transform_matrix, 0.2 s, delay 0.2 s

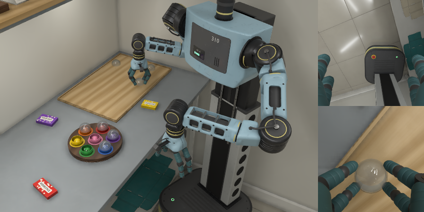R 112 -448 61, -1 0 -100, 89 -46 -1, 35, tips 18 -26 131, 19 25 131, -19 25 131, -19 -25 131. L 411 151 135, 0 0 -100, 0 -100 0, 112, tips 19 66 131, 19 -66 131, -19 -66 131, -19 66 131. Base. Camera 1042 808 1051, -52 -61 -59, -77 64 2
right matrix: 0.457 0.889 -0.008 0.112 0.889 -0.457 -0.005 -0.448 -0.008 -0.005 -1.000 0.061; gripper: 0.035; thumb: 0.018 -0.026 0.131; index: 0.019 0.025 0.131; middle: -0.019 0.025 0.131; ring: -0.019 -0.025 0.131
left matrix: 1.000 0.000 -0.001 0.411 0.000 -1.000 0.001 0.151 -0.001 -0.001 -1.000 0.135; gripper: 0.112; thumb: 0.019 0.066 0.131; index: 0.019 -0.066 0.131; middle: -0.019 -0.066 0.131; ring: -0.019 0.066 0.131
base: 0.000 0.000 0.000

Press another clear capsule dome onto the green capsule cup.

right matrix: 0.456 0.890 -0.002 0.221 0.890 -0.456 -0.001 -0.389 -0.002 -0.001 -1.000 0.062; gripper: 0.020; thumb: 0.018 -0.020 0.130; index: 0.019 0.017 0.129; middle: -0.019 0.016 0.129; ring: -0.019 -0.016 0.129
left matrix: 1.000 0.000 -0.002 0.411 0.000 -1.000 -0.001 0.151 -0.002 0.001 -1.000 0.135
